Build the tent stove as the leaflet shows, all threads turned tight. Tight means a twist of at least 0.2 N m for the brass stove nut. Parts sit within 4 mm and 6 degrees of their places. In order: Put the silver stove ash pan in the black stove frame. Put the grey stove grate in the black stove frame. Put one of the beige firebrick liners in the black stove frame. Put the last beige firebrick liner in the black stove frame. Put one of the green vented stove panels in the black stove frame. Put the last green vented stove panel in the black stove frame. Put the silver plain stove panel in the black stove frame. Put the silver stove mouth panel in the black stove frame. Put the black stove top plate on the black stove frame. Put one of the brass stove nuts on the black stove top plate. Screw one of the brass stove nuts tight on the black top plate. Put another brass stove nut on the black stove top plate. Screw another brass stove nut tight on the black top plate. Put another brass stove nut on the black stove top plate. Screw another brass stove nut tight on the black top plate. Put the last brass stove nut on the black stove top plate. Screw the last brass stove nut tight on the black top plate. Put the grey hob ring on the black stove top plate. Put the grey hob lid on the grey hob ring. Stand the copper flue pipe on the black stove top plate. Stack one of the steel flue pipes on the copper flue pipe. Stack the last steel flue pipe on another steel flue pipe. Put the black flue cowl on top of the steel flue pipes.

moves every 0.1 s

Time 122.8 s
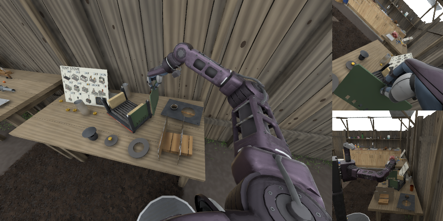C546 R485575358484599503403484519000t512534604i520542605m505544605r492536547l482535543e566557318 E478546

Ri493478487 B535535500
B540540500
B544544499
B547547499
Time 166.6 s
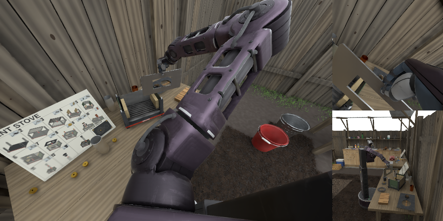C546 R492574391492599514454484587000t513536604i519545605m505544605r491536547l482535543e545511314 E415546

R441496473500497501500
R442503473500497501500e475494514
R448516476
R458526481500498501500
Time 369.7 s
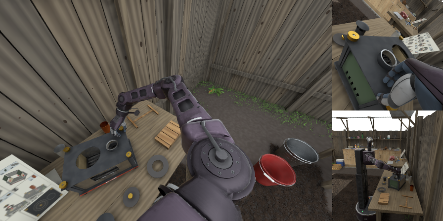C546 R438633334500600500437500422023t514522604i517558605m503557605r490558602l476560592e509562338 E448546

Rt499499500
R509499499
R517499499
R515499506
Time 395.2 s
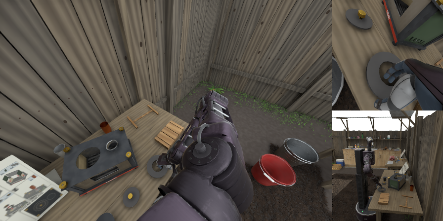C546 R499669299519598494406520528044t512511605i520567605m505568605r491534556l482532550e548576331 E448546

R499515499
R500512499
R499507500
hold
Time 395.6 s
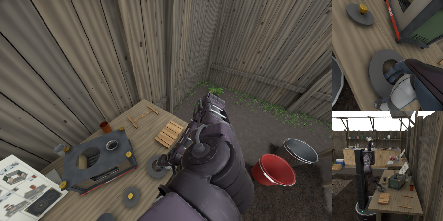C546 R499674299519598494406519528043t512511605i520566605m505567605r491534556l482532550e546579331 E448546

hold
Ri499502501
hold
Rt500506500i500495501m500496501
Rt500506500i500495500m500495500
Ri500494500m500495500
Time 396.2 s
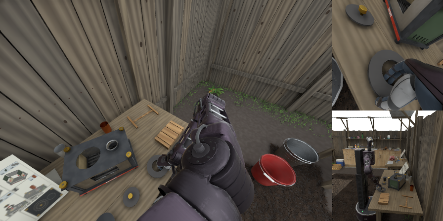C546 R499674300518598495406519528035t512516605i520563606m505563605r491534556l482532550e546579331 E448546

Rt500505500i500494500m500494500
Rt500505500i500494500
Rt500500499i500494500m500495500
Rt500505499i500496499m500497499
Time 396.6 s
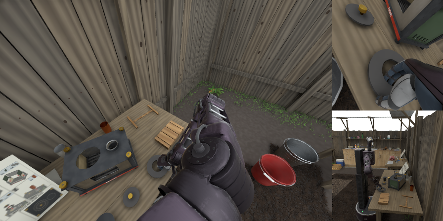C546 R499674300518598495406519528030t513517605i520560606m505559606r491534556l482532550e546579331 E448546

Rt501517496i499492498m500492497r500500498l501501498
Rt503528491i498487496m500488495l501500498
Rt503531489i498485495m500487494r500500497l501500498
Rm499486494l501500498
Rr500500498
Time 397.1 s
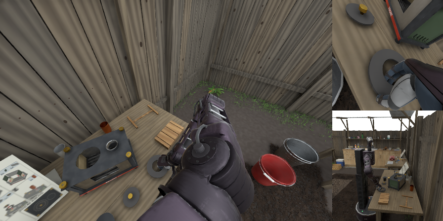C546 R499674299518598494406519528026t513519604i520558605m505558605r492534553l483533548e546579331 E448546

Rr500500498l500500498
Rr500500498l500500498
hold
Rr500500498l500500498
R500500500499500496500
R499499500498500492500
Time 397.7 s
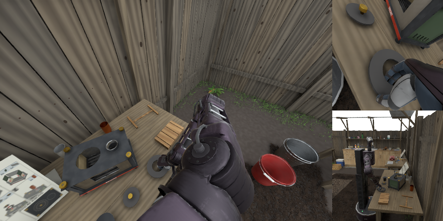C546 R499674299520598494406521528026t513520604i520558605m505558605r492534550l482533545e546579331 E448546

R499498500497500489500t502529489r500501498l500501499
R498497500497500489500
R497497500497500489500
R496497499498499491500t502522491i498483495m500489496r500501499l500501499
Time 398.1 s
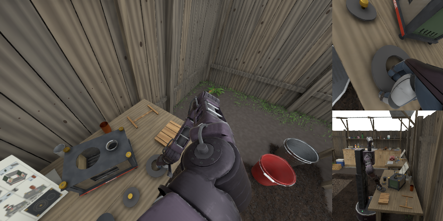C546 R499674299532594490410533527015t513527603i519556604m504553603r492535548l482534544e540578333 E448546

hold
R499498499500500498500i499486496m500490497
hold
hold
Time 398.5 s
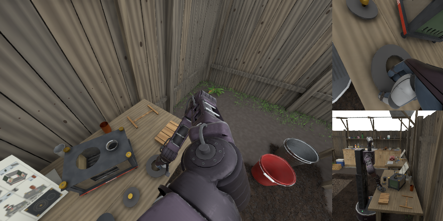C546 R499673299539592489412540526015t512525603i520554604m505552603r492535547l482535543e538578333 E448546

hold
Rt501513496i499493498m500496498
Rt500501500i499500500m500499500
R498498500499500498500t500499500i500501500m500501500e502500500
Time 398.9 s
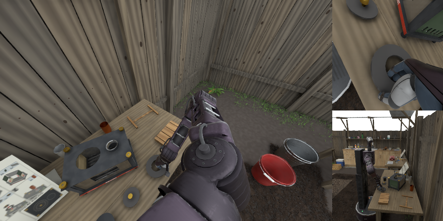C546 R499673299539592489412540526017t512524604i520555604m505552604r492535547l482535543e538578333 E448546

R497497500498500494500e498501500
R496497500497500490500
R496498500496500488500
R496499500496500486500
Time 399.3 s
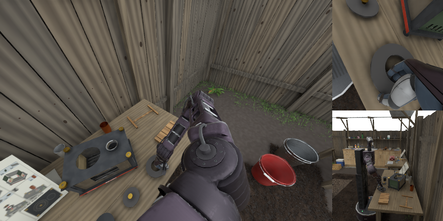C546 R498672299547588487416548525020t512523604i520556605m505554604r492535547l482535543e534578334 E448546

R496499500496500486500t500502499
R496498500496500487500i500498499
R497498500497500488500t501501500i500501500m500501500r500498508l501498507
R497498500498500491500t501504500i499499500m500498500
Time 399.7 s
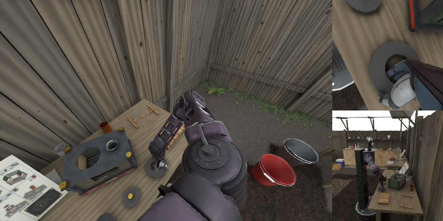C546 R498672300563576481428566521020t512524603i520557604m505555604r492534549l482534544e526578335 E448546

Rt501510498i499496500m500495499r500500504l500499503
Rt502516495i499491498m500491497r500500498l500501498
Rt500495501i500499500m501502500r500500501l500500501
Rt499490502l500500501
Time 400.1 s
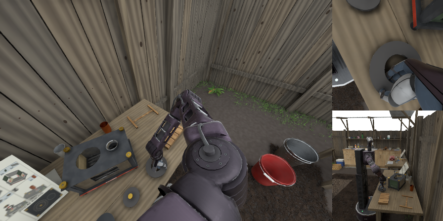C546 R498672300566573481430569521013t513531602i520557605m505555605r492534553l482533547e524578335 E448546

Rt499496502i500499500m500498499l500500503
Rt501512497i499492498m499491497r500501499l501500500
Rt503525491i499487496m499486495r500500497l500500498
Rt503525489i498486496m499486494l501500498
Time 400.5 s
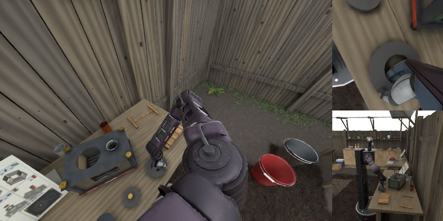C546 R498672300566573481430569521013t513530603i520556605m505554605r492534554l482533549e524578335 E448546

Rt502520491i498486496m500485493r500500498l500500498
Rt502516492i498485495r500500498l501500498
Rt502514494m499484492r500500498
Rr500500498l500500498
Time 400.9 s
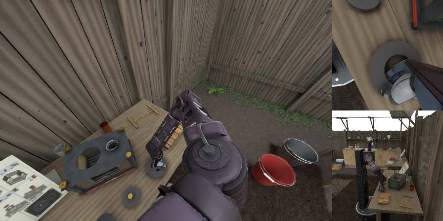C546 R498672300566572481431569521008t513535601i520556605m506555606r492534551l483533546e523578335 E448546

Rm498484491r500500498l500500498
hold
hold
Rr499501499l500501499
R499497499
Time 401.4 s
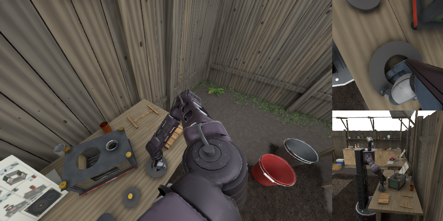C546 R498672300566572481431569521007t512535601i519555605m504554606r492534549l482533544e523578335 E448546

hold
hold
Rm501484491r500501499l500501499
hold
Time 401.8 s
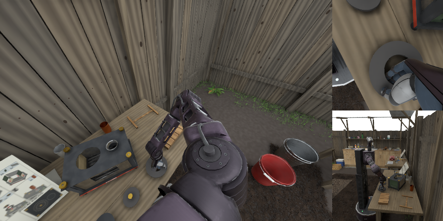C546 R498672300566572481431569520007t512535601i519555605m504554606r491535548l482534543e523578335 E448546

hold
R500489499
R500480499
R499475499
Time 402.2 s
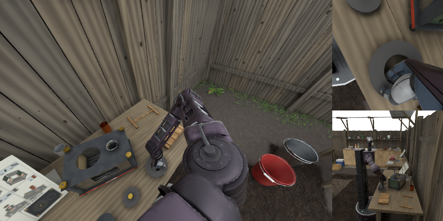C546 R498668300566572481431569520007t513535601i520555605m507554606r491535547l482535543e525576336 E448546

R499476499
R499483499500500501500
Rt501513495m497483491r500501499
hold
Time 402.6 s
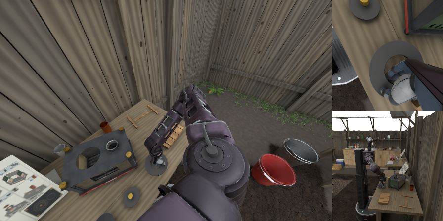C546 R498662300566572481430569520007t513535602i520555605m506554606r492535547l482535543e527573337 E448546

hold
R499491499t504514494
R499481499500502501500
R499468499501505501500
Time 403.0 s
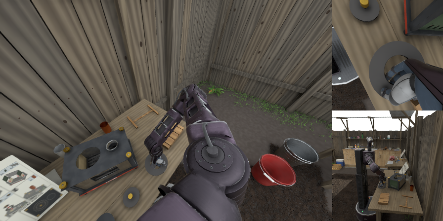C546 R498660300566572480431569521007t511534602i519555605m502554605r492536547l482535542e528571337 E448546

R500457499501508501500
R498447500501510501500
R494441500501512501500
R486440499500514500500e512474501
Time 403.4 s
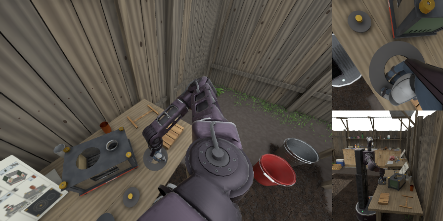C546 R497641300563573473434568530007t512534602i519554605m502553605r492536547l482535542e536563337 E448546

R478443497500516500500e498472503
R466451496500517500500t503513494m502484490e477469506
R456459495501517500500e462466505
R447472495501518500500e450469503
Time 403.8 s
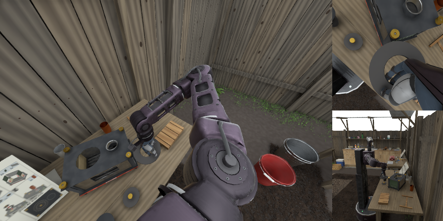C546 R485622298556572459442569544007t512534602i519554605m502553605r492536547l482535542e529551339 E448546

R443481495501519500500e447478499
R442490494501520500500e448489496
R442496493501520501500e450496493
R442499493502519501500e452499491
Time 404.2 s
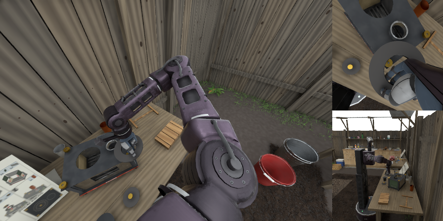C546 R463617296544572446457570557007t512534602i519554605m502553605r492536547l482535542e509545338 E448546

R441499493502519501500e454501489
R441498492501519500500e455501486
R441499492501518500500
R442500493501517501500t502513495m502483490
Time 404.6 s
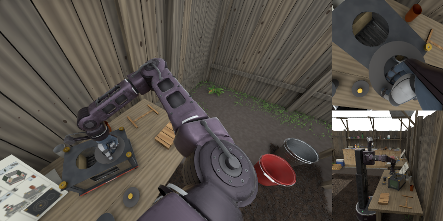C546 R442617293532571438471570566007t512534602i519554605m502553605r492536547l482535542e491546333 E448546

R442501493502516501500e455500476
R442505493502515501500e455500472
R444510493502514501500e457508470
R453518494501512501500e465518473
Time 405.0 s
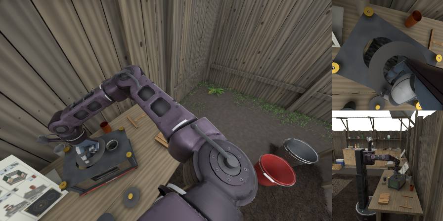C546 R419620290519572433486570570007t512533602i519554604m500552604r492536547l482535542e473548322 E448546

R465523495501509501500t504519491i499489497m505490495e472520477
R480522498502506500500e483517483
R492517499
R499509500t503515493i499486495m501484492
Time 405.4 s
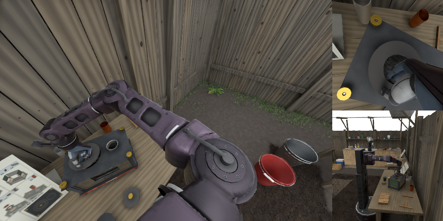C546 R407629289512572431495570571008t513535601i520557606m505555606r492536547l482535542e466556315 E448546

hold
hold
hold
hold
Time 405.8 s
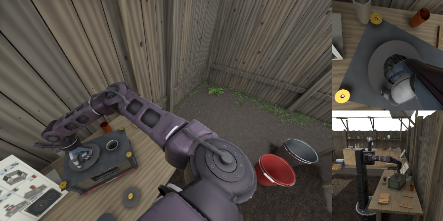C546 R407630289511572431494569572007t514535601i521556605m506554606r492536547l482535542e466556315 E448546

R500498500502500501500m498484491
hold
R501497500
R502497500503501500500t504515493
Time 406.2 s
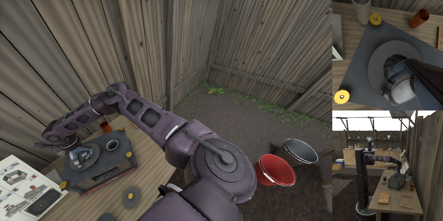C546 R407630289511572432494569572007t513535601i521556605m505554606r492536547l482535542e466556315 E448546

R503497500
R503498499504500500500
hold
hold
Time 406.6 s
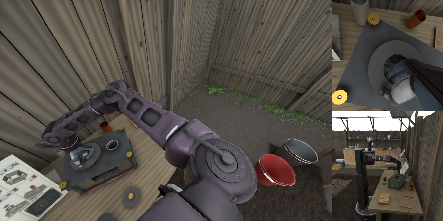C546 R407630289511574434494567574007t513535601i521556605m505554606r492536547l482535542e466555316 E448546

hold
Rt505514493
hold
R501498499
R502498499
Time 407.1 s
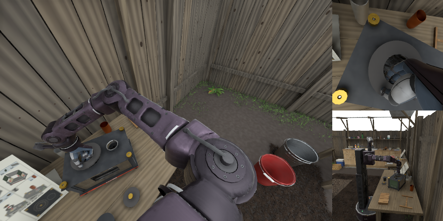C546 R407630289511574434494567574008t514535601i521556605m505554606r492536547l482535542e466555316 E448546

hold
R501498499501500500500
hold
Rt506514493m499483490
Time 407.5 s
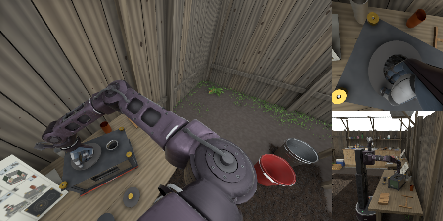C546 R408630289511574434495567574008t514535601i521556605m505554606r492536547l482535542e466555316 E448546

R500499499
R499501499501500501500t506514494i498487495m501484491
R499503499t505515493m503489494
R500504499t499518492i498488496
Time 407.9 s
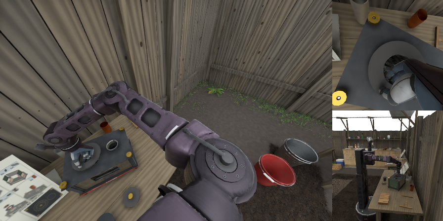C546 R407632289510574434494567574008t517534601i521555605m504553605r492536547l482535542e466556316 E448546

R501504499501500501500
R500503499
R500503499t502516492i497487495m500485492
R500503499
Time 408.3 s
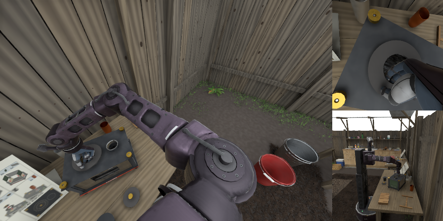C546 R407633289510574434494567574008t514535601i520556605m504555606r492536547l482535542e466557315 E448546

R500502499
hold
hold
R501501499500500500500t503512495i499490497m501488495
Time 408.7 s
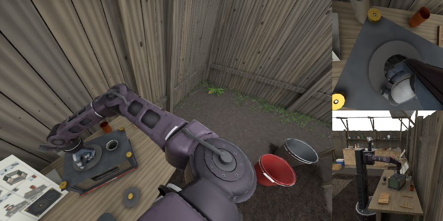C546 R407634289510574433493567574008t514535601i519556605m504555606r492536547l482535542e466558315 E448546

Rt501504498i500496499m500496498
Rt500499500i500501500m500501500
Rt499497500i500503500m499504500
Rt500495501i499505500m499506500
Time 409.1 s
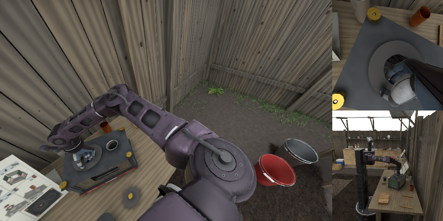C546 R407634290510574433494568573012t514533601i520558605m503557606r492536547l482535542e466558316 E448546

Rt499484502i500511500m500509499r500499503l500499503
R500500498t499480503i500506501m501506500
Ri500501500m502503500r500498506l500498505
Rt499494501r500499503l500499502
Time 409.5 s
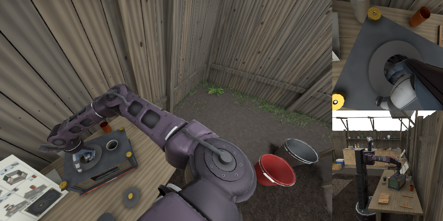C546 R407635289510574433493567574037t513515604i520565605m504564606r492534550l482534546e466558316 E448546

Ri500498500m501499500l500500501
Rr500500502l501500501
Rt500501500r500499502
Rr500500502
Rr500500502l500500501
Rl500500502
hold
R500495503t500497500i500503500m500503500
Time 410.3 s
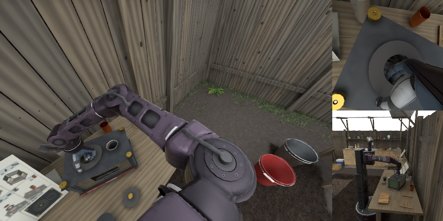C546 R407635289510574433493567574036t513515604i519563605m505563606r492534555l482533549e466558316 E448546

R499487510
R499478513501499500500
R503472508502496500500
R513467496505489501500e509470508
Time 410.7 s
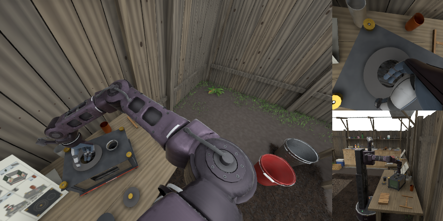C546 R407628294511575434492566574041t513512604i520566605m505566606r492534555l482533550e467554317 E448546

R528462483509480502500e512459509
R541465473512473504500
R549474469514468506500
R550491468514466508500
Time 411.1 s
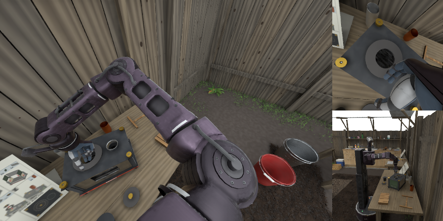C546 R419616288523583448470556577042t513512604i520566605m505566606r492534555l482533550e473539321 E448546

R548509470514464509500
R542524473512465510500
R537534476510465511500
R534540478508465513500e492526499
